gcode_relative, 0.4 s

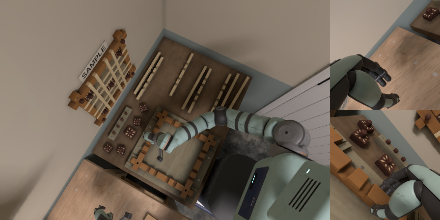R 543 -10 37, 0 0 -100, 100 -2 0, 27, tips 12 19 105, 18 58 105, 3 58 105. L 546 359 110, 0 0 -100, -100 0 0, 25, tips 12 -20 104, 18 -58 105, 4 -58 105. Base. Camera 410 89 1091, 13 -25 -96, -88 -48 0

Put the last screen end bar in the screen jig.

T1 G91 G1 X0.6 Y-8.7 Z21.6 A0.0 B0.0 C0.0 S31.1
T1 M100 (thumb) 0.9 -0.2 0.1
T1 M100 (index) 0.1 1.0 0.0
T1 M100 (middle) -0.1 1.6 0.1
T2 G91 G1 X0.0 Y0.0 Z0.0 A0.0 B0.0 C0.0 S25.0
